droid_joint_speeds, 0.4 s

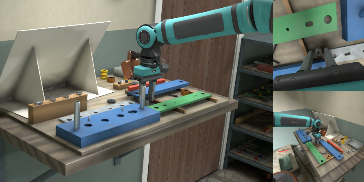R joints -30 -3 111 0 72 6, 541 281 35, 0 1 -100, -41 91 1, 36. Base. Camera -734 896 493, 87 -39 -29, -39 -92 7

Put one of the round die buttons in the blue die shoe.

[0.00, 0.00, 0.00, 0.00, 0.00, 0.00, 1.00, 0.000, 0.000, 0.000]
